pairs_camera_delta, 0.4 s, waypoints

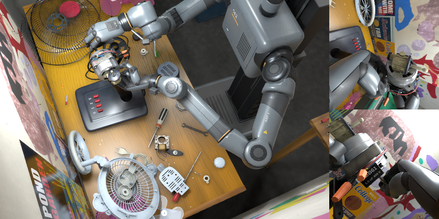R -256 -219 1153, -66 39 64, -63 18 -76, 0, tips 15 44 121, 24 50 124, 6 49 121, -14 43 56. L -168 -150 1147, -70 -72 -6, 58 -51 -64, 0, tips 17 -33 108, 25 -55 108, 6 -44 68, -13 -41 61. Base. Camera 1384, 4 -38 -93

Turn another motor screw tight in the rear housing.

R: position x=+1 y=-1 z=-2 rotation rx=+0.2 ry=-0.1 rz=+0.1 grip=+1 thumb thumb_x=+6 thumb_y=+27 thumb_z=-15 index index_x=-1 index_y=-18 index_z=-9 middle middle_x=+0 middle_y=-8 middle_z=-5 ring ring_x=+0 ring_y=-1 ring_z=+0 | L: position x=+2 y=-1 z=-1 rotation rx=+14.3 ry=+12.7 rz=-9.8 grip=+5 thumb thumb_x=+0 thumb_y=+3 thumb_z=+0 index index_x=+1 index_y=-6 index_z=+1 middle middle_x=+0 middle_y=+0 middle_z=+6 ring ring_x=+0 ring_y=+1 ring_z=+5 | base forward=+0 left=+0 turn_left=+0.0
